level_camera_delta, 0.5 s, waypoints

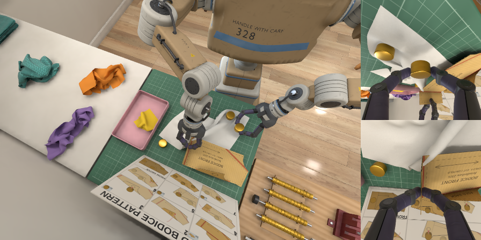R -15 641 129, -12 94 -32, 93 0 -37, 0, tips 0 -5 145, 0 7 146. L 196 680 209, -60 79 -15, 23 -1 -97, 28, tips 0 22 145, 0 -22 146. Base. Camera 1522, -7 94 34, 100 7 0

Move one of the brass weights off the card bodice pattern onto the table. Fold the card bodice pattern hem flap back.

R500501501500499500500t500521488i500473484 L566533458500508500485t500480492i500530487 B500500500
